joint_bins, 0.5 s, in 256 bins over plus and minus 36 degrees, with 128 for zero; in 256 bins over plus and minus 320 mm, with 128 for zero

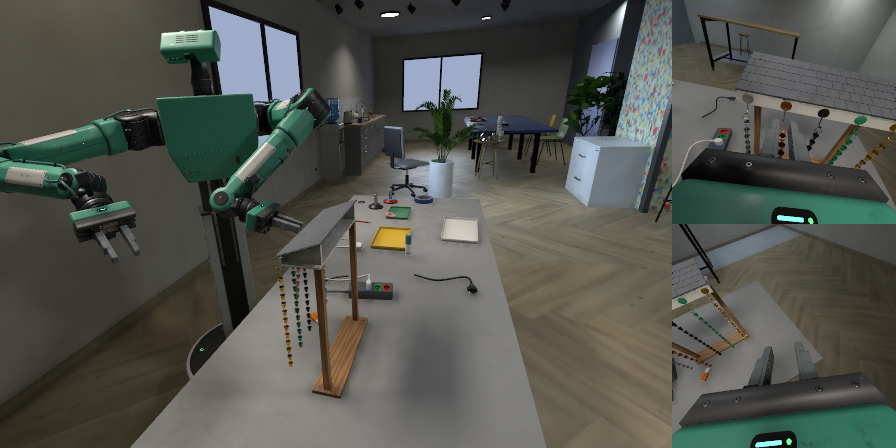R joints 73 61 -81 107 50 -38 -143, 705 -273 1147, 75 33 -58, 41 -91 1, 32. L joints 98 3 -128 90 -129 109 141, 665 116 1111, 61 74 -29, 77 -64 0, 14. Torso joints 793. Base. Camera 1486 -134 1433, -86 38 -35, 42 91 -5

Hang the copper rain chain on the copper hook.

128 128 128 128 128 128 128 73 129 134 125 126 124 121 124 18 128 128 128 128
